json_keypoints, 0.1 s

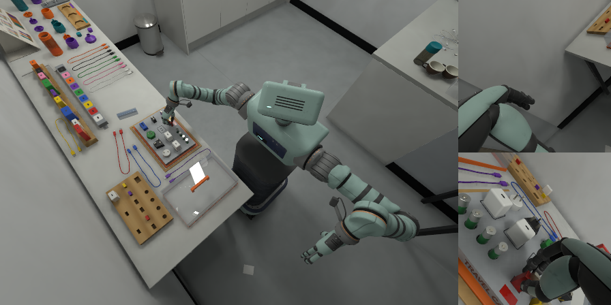R 341 -473 56, -1 -4 -100, 100 7 -1, 4, tips 12 29 104, 21 46 105, 6 45 105. L 351 371 306, 0 0 -100, -100 0 0, 81, tips 13 10 103, 18 -89 104, 3 -90 105. Base. Camera 596 174 1019, -34 -28 -90, -72 69 6
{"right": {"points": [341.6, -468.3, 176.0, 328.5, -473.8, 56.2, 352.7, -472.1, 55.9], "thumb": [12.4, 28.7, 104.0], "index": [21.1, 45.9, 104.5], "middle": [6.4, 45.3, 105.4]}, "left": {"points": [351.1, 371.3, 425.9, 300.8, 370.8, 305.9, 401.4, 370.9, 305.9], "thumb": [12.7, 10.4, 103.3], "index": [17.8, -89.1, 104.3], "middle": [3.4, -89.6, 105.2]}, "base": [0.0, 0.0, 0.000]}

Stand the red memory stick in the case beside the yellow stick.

{"right": {"points": [341.5, -468.0, 167.2, 330.2, -473.1, 47.4, 350.2, -471.7, 47.1], "thumb": [17.4, 66.3, 81.1], "index": [15.7, 27.8, 95.8], "middle": [3.7, 25.4, 93.5]}, "left": {"points": [351.2, 371.0, 426.0, 300.9, 370.5, 306.0, 401.5, 370.6, 306.0]}}
